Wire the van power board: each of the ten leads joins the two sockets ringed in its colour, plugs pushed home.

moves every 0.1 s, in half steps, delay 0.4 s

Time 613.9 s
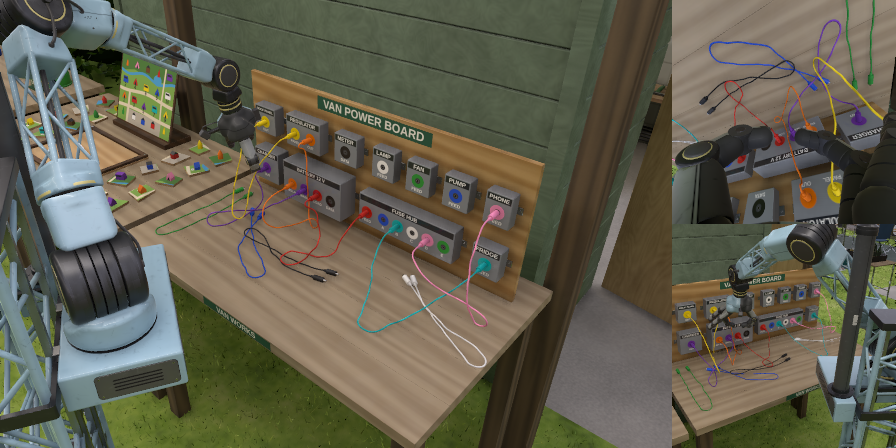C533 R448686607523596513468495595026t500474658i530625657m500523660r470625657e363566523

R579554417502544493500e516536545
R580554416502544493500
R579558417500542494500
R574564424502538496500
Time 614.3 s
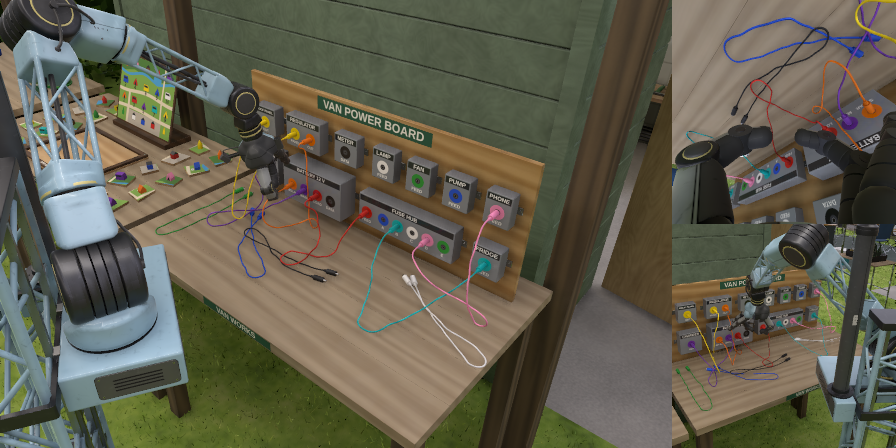C533 R465698590529596506501493600026t500474658i530625657m500523660r470625657e364571529

R562574435502528496500e556540549
R551582446500518497500e560534542
R530580465499508499500e556532535
R516572482e547528528
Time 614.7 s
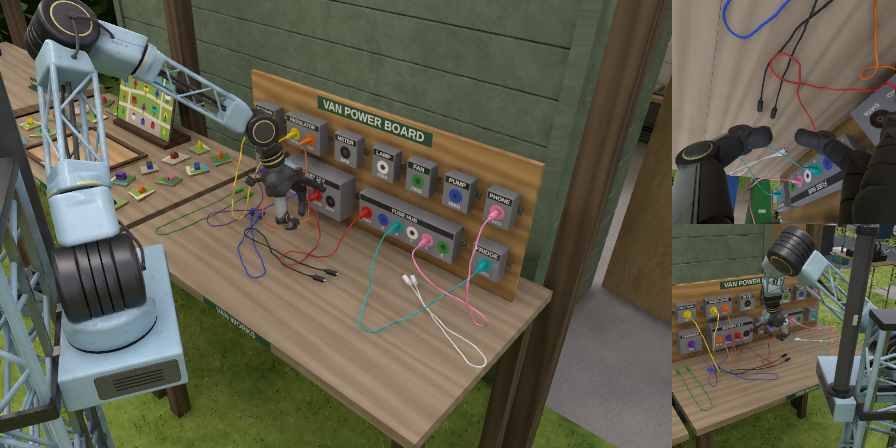C533 R482710572534594498532491594026t500474658i530625657m500523660r470625657e369580539

R507554493501500499500e533520519
R503538497e522514512
R500520500e511506506
R500506500500500500500e504500502
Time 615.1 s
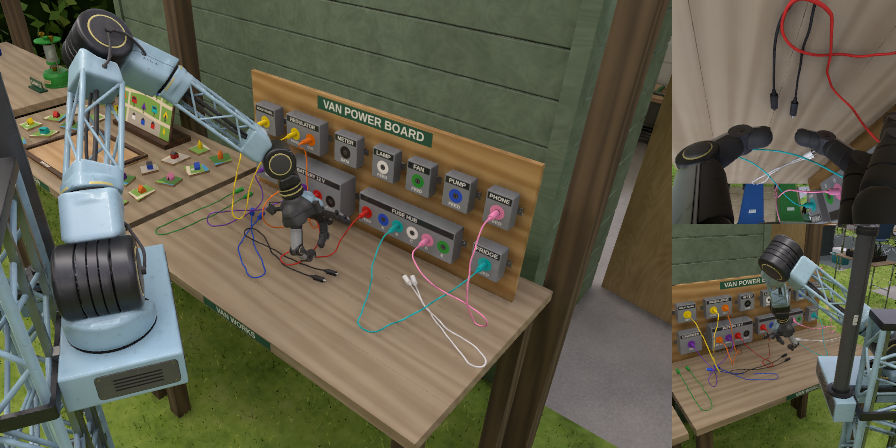C533 R493727560534594492547490588026t500474658i530625657m500523660r470625657e382588549

Re501498499
hold
R499502499t500502500m500498500
R494510497499498501500t500501500m500498499r500500501
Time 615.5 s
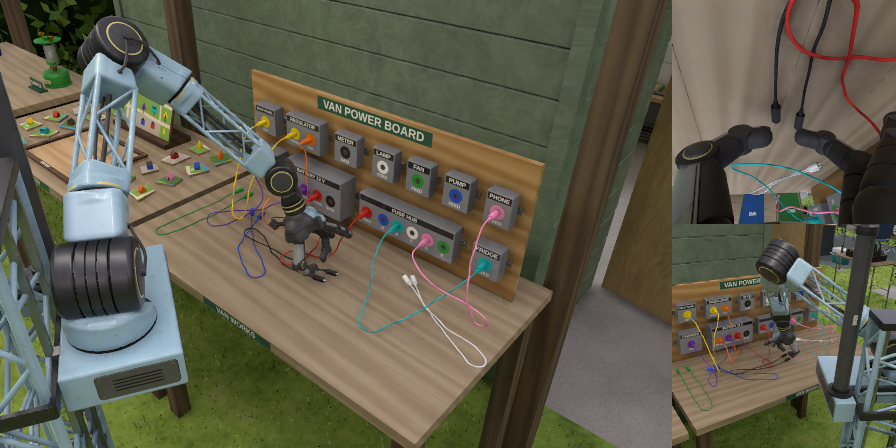C533 R494736559535594493547490588026t500474658i530625657m500523660r470625657e387592552

R492522494496498501500t500504499i500496504m500494498r500496504
R492532494496498501500t500500501i500500499m500499499r500499500
R490536495496496501500t500503499i500498502m500496498r500498501
R494532497t500500501i500502498m500502501r500503497
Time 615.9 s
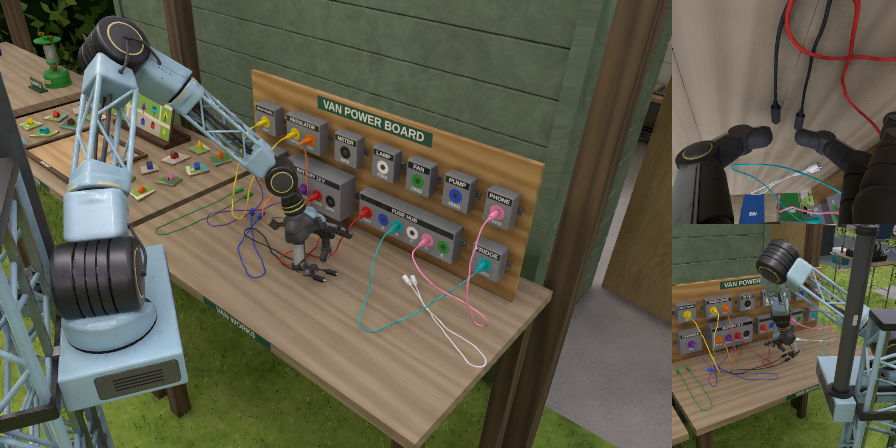C533 R494736559535594493547490588026t500474658i530625657m500523660r470625657e387591552

R497526497e518504505
R500518497r500505496e518500502
R501512499i500503497r500505496
hold
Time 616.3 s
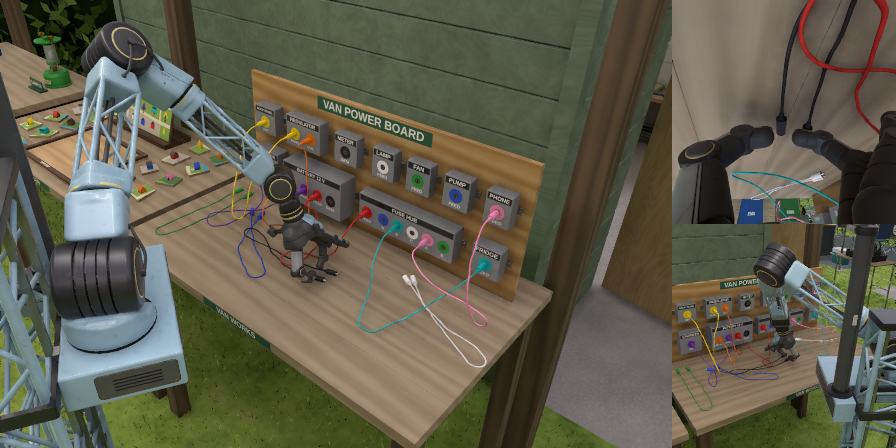C533 R492742558534594491545493589020t500476658i530623658m500520659r470620661e387595554

R499506501r500501499
Rt500503500i500503497m500497500r500501499
Rt500504500m500495500
Rt500504501
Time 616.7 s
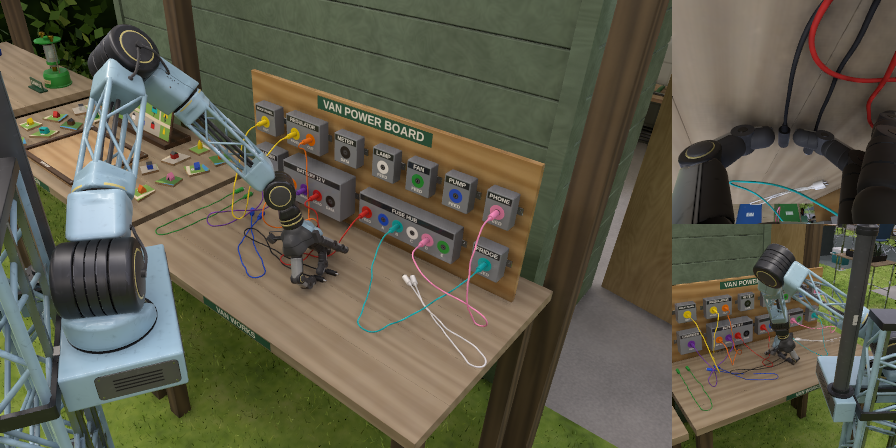C533 R492746558534594490545493589021t500477658i530621660m500521660r470623658e390597555

Rt500503501i500503497m500495500
Rt500502501m500495500
Rt500502501m500495500
Rt500499501m500501500
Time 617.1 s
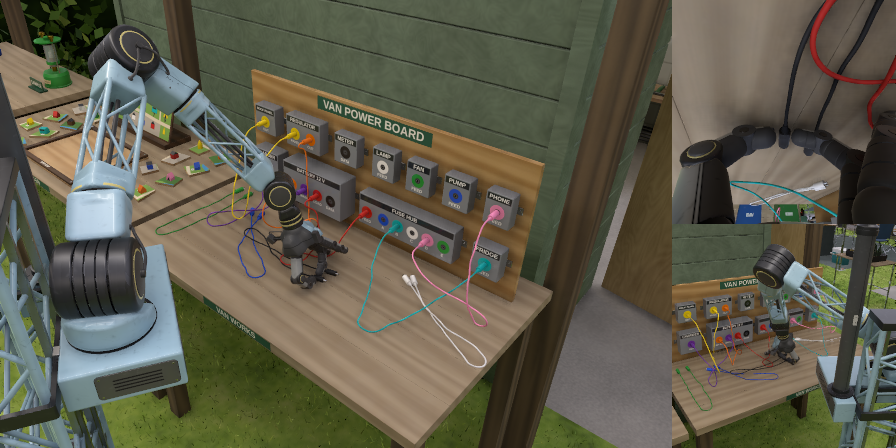C533 R492746558534594490544493589016t500479657i530622660m500518660r470623659e390597555

Rt500501500i500502498m500497498r500501499
Rt500503498i500499501m500492495r500497502
Rt500505498i500495504m500489494r500493506
Rt500505498i500492506r500491507
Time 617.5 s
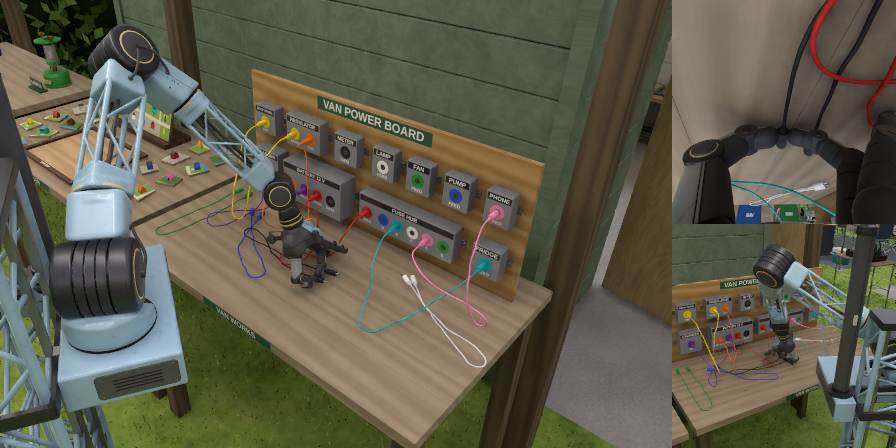C533 R492746558534594490544493589010t500481657i530621660m500514660r470623659e390597555

Rt500506498i500490507m500490496r500493505
Ri500492506r500494504
Rt500507498i500492506r500494504
Ri500492506m500490495r500493504
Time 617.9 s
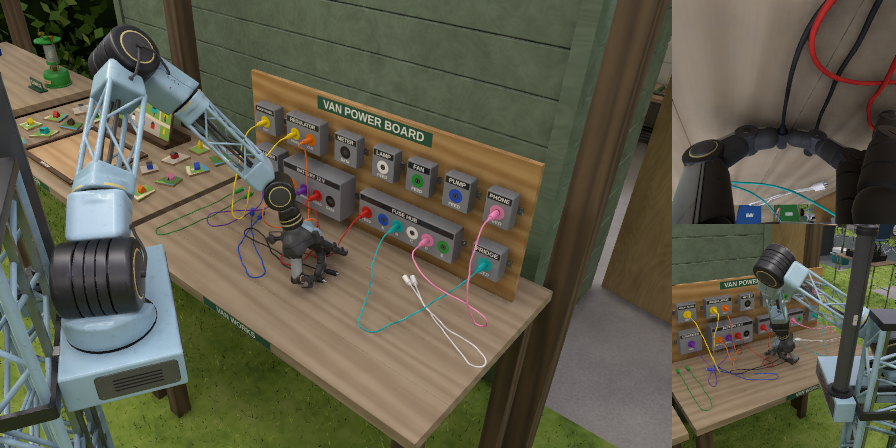C533 R492746558534594491544493589008t500481656i530620661m500513659r470616664e390596555

R500498497t500513494m500481489r500496502
R501486499t500519488m500471479r500498501
R500464497t500522485i500492506m500467474r500496502
R497442497t500522486i500492505m500467475r500494503
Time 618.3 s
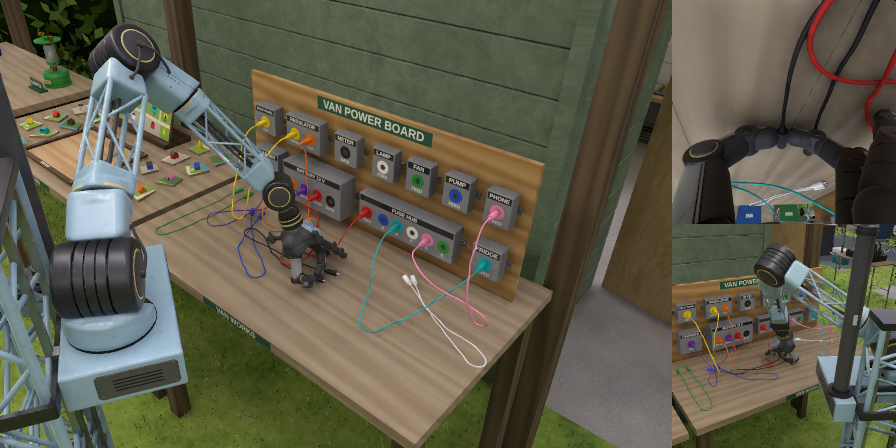C533 R492746558534594492544492589007t500482657i530617663m500512660r470609669e391596555

R492422494501496499500t500519489i500492505m500471480r500492504e458458468
R489404488509488498500t500515491i500492505m500475484r500491504e451438450
R488414490513484496500t500514491i500492504m500477485r500492503e461434446
R489450497513484496500t500516490i500496502m500473482e489444453
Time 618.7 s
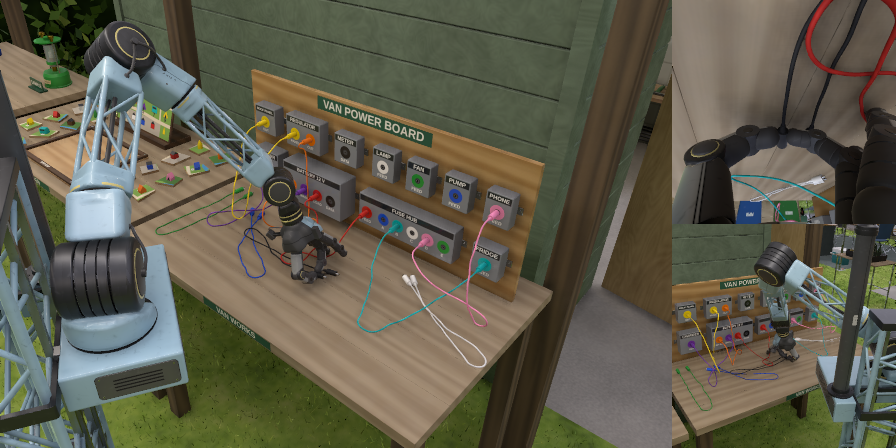C533 R492741558534594491544492589007t500482657i530610669m500513660r470604672e389594554

R493480507512484495500t500518488m500470479r500498501e516450461
R497486508510486496500t500520486i500498501m500468475r500501500e530452462
R494484508511486498500t500522484m500465472e539448459
R493486507511486498500e543448455
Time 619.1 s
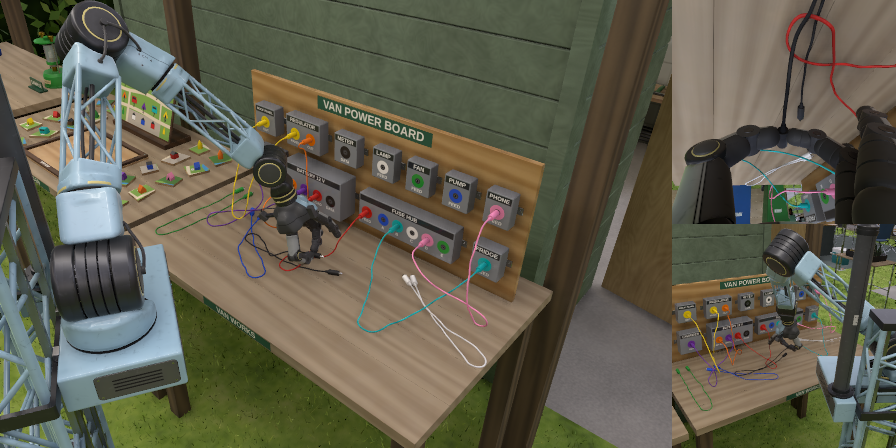C533 R489723557536593501536485592006t500483658i530600674m500513661r470593677e380582544

R493486507511486498500t500520486m500468476e537454458
R493484507511486498500i500499500e526466466
R491488511514482498500e498492491
R491492517517478498500t500519487i500499500m500469477
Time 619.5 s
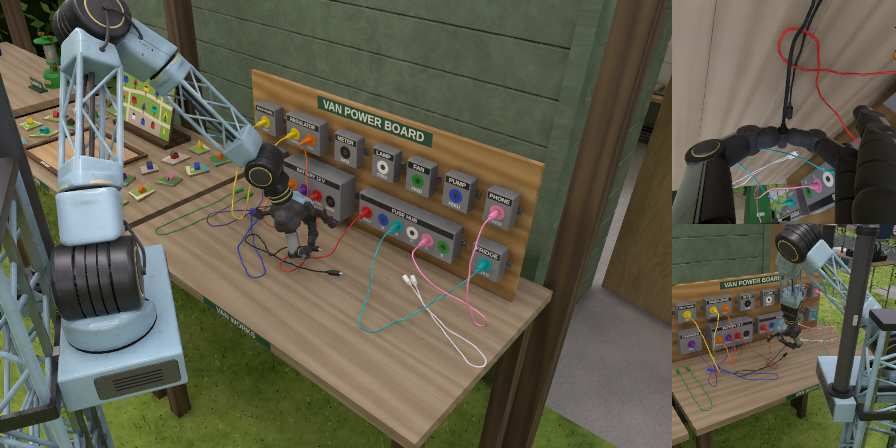C533 R488720559538592512526477594006t500483658i530598675m500513661r470594677e386572536

R489492524520476498500t500520486i500498501
R489490526520476498500t500517489i500496502m500473481r500498501
R490490525521476500500m500472480r500499500
R487494533527468503500t500520487i500498500m500469477e530512518
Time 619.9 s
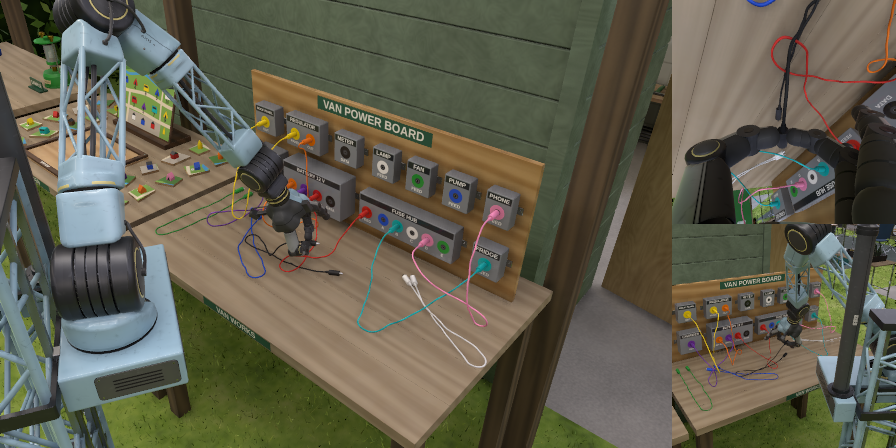C533 R486718561537590525514468594006t500483658i530597676m500513661r470594677e390565530

R482498543532460503500t500522485i500500499m500466474r500501499e563514521
R485500549536454507500t500523484m500465472e582526534
R486500550536454510500
R491502552536454513500i500501500r500501500
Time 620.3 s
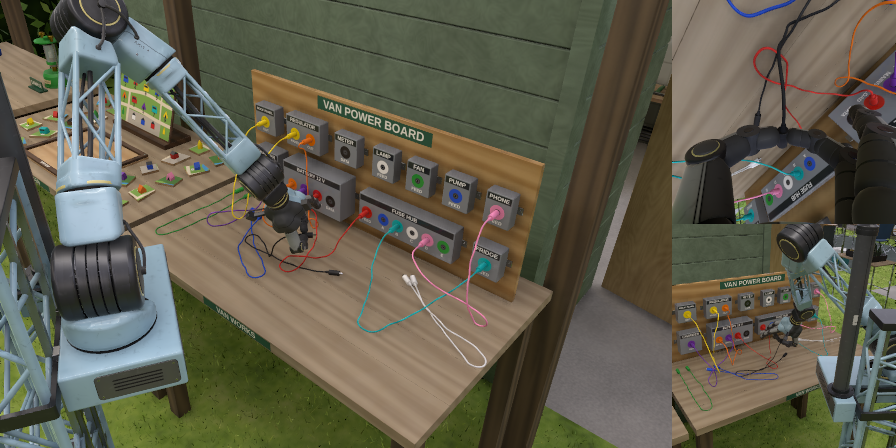C533 R483716567531584544497454589006t500483658i530593677m500513661r470592677e385570534

R496504549535454517500
R502506550532454520500e623564537
R507510553530454521500e622574535
R516512559529454525500e626588531
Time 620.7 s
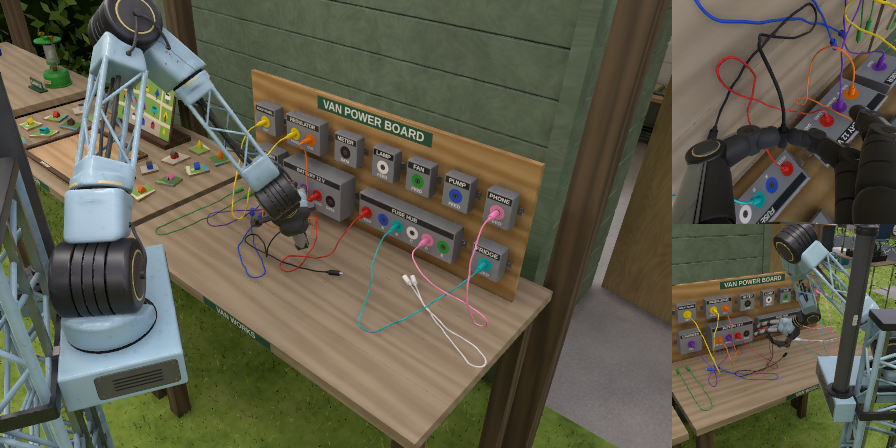C533 R479716578508571570474434570006t500483658i530594676m500513661r470594676e399575540

R530514562526458525500e619590524
R540518561516472518500e588576517
R540518556508486509500e555554512
R537514547e532536509
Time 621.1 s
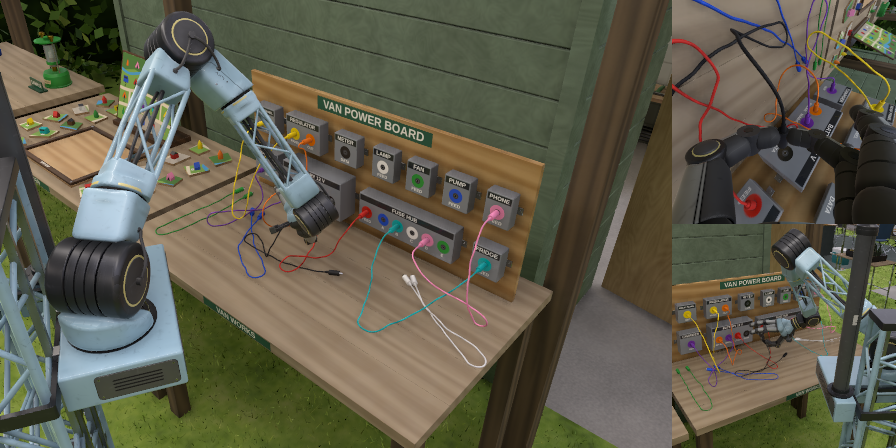C533 R479716590475552582465417543006t500483658i530594676m500513661r470594676e423587548

R534512537e520526507
R526510528
R515506519t500522484m500466473
Rt500519487i500497501m500470478r500497501
